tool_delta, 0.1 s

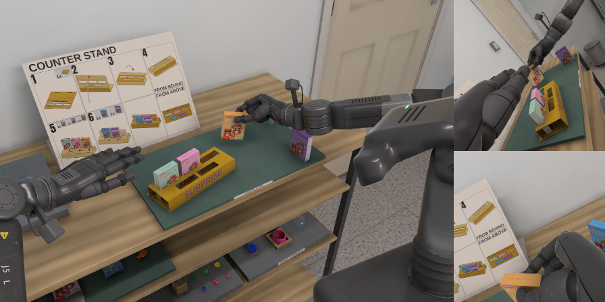R 32 570 905, -90 43 0, -3 -8 100, 4, tips 15 34 124, 15 62 125, 7 45 63, -10 42 57, -22 41 51. L -222 549 565, 30 87 38, -54 48 -68, 30, tips 55 -104 75, 27 -143 97, 4 -153 102, -17 -142 101, -40 -121 88. Base. Camera 697, 0 60 80, 100 0 0

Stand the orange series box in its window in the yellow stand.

R513485508517504489496t501511497i502489497m500501499r500500500l500501499 L500500500500500500499i500500500m500500500r500497496l500501500 B500500500
